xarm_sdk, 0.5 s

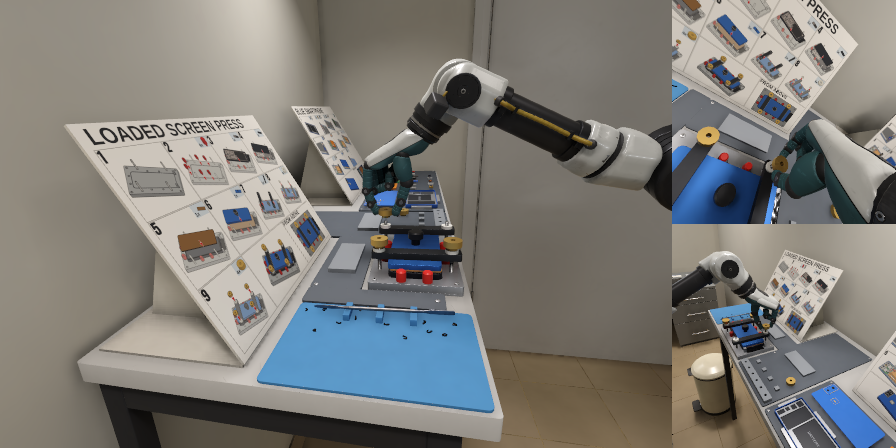R 663 -424 74, 2 -1 -100, 94 -33 2, 9, tips 15 30 124, 15 65 125, 7 45 62, -10 43 56, -22 42 51. Base. Camera 719 171 240, 5 -95 -31, -100 -4 -6
arm.set_servo_cartesian([663.0, -424.3, 74.0, 178.9, 0.2, 70.9])
arm.set_gripper_position(82)
arm.move_thumb(15.2, 30.4, 124.2)
arm.move_index(15.1, 64.6, 125.2)
arm.move_middle(6.5, 44.8, 62.3)
arm.move_ring(-10.0, 42.6, 55.8)
arm.move_little(-22.0, 41.8, 50.5)
base.move(0.0, 0.0, 0.0)

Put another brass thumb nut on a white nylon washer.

arm.set_servo_cartesian([664.0, -421.1, 73.2, 178.5, 0.3, 71.0])
arm.set_gripper_position(0)
arm.move_thumb(16.1, 41.2, 121.3)
arm.move_index(16.7, 53.7, 122.3)
arm.move_middle(6.5, 44.8, 62.2)
arm.move_ring(-10.5, 42.1, 56.4)
arm.move_little(-21.6, 41.8, 50.4)
base.move(-0.1, -0.2, 0.0)
